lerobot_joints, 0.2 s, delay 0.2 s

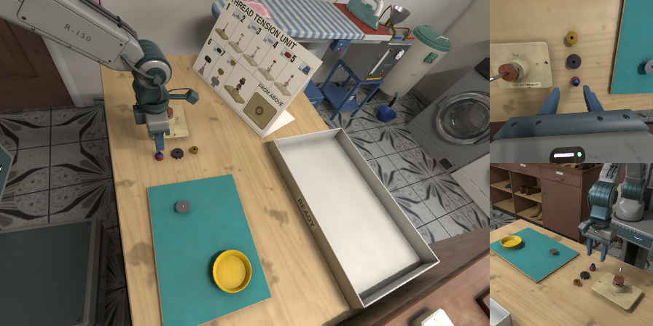R joints -18 30 -2 101 1 49 10, 550 149 76, 1 0 -100, 11 -99 0, 46. Torso joints 436. Camera 562 -274 598, 32 50 -81, 94 -24 23
{"j1.pos": -18.2, "j2.pos": 29.6, "j3.pos": -1.5, "j4.pos": 101.0, "j5.pos": 0.7, "j6.pos": 49.0, "j7.pos": 9.9, "grip.pos": 42, "t1.pos": 435.8}

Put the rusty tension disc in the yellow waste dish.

{"j1.pos": -24.5, "j2.pos": 31.7, "j3.pos": -0.7, "j4.pos": 86.7, "j5.pos": 0.1, "j6.pos": 61.3, "j7.pos": 17.4, "grip.pos": 42, "t1.pos": 435.7}
